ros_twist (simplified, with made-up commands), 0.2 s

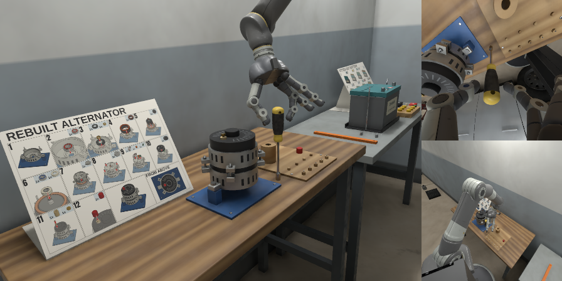R 388 -341 196, 3 42 -91, -99 14 4, 49, tips 0 -37 176, 30 124 157, 0 35 178, -30 125 157. Base. Camera 900 428 433, -34 -88 -31, -92 38 -7

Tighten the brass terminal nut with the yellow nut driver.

twist: {linear: {x: 0.000, y: 0.006, z: 0.003}, angular: {x: -0.63, y: 0.07, z: -0.10}}
gripper: {position: 0.050}
thumb: {thumb_x: 0.000, thumb_y: 0.000, thumb_z: 0.000}
index: {index_x: 0.000, index_y: 0.000, index_z: 0.000}
middle: {middle_x: 0.000, middle_y: 0.000, middle_z: 0.000}
ring: {ring_x: 0.000, ring_y: 0.000, ring_z: 0.000}
cmd_vel: {linear: {x: 0.000, y: 0.000}, angular: {z: 0.00}}
